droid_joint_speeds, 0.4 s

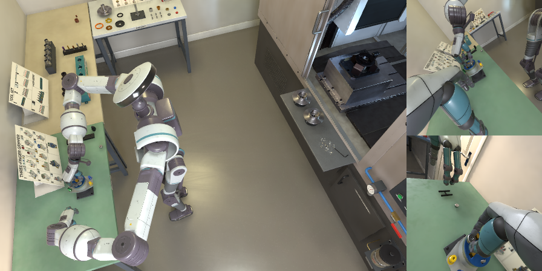R joints 85 35 -99 122 40 -64 69, 537 57 155, -1 1 -100, 86 51 0, 7, tips 17 38 154, 25 75 155, 9 55 88. L joints 110 70 -121 106 126 -51 -70, 543 328 194, 1 0 -100, -7 100 0, 108, tips 22 6 153, 30 -122 155, 6 -122 155. Torso joints 569. Base. Camera -77 993 1805, -11 -52 -84, -96 28 -5

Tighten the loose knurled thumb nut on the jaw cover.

[0.00, 0.00, 0.00, 0.00, 0.00, 0.01, 0.00, 0.87, -0.026, -0.031, 0.003, 0.013, 0.029, 0.006, 0.000, 0.000, 0.000, 0.00, 0.00, 0.00, 0.00, 0.00, 0.00, 0.00, 0.10, 0.000, 0.000, 0.000, 0.000, 0.000, 0.000, 0.000, 0.000, 0.000, 0.000, 0.000, 0.000, 0.000]
